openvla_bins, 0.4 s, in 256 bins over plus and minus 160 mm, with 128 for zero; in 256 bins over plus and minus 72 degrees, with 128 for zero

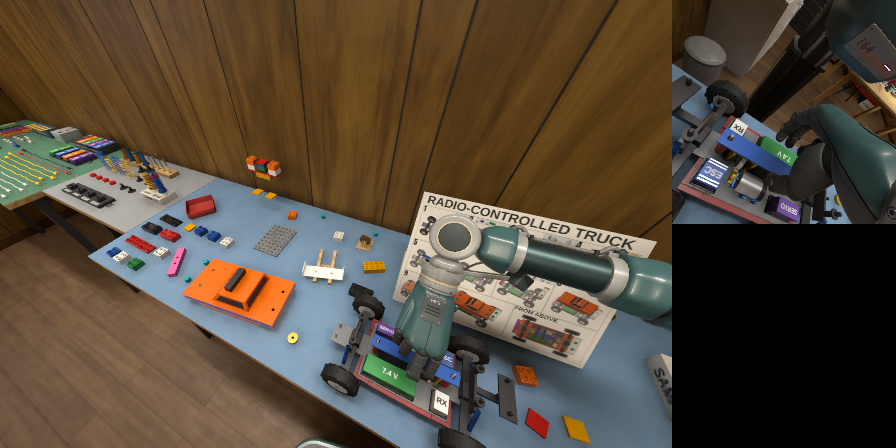R 152 234 406, -2 77 64, -44 57 -70, 41, tips 15 19 125, 24 75 126, 7 75 125, -10 41 65, -21 39 60. Base. Camera 1394, 0 -74 -67

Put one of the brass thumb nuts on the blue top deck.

167 118 106 128 145 143 109 128 128 128 128 128 128 128 128 128 128 128 129 128 128 128 128 128 128
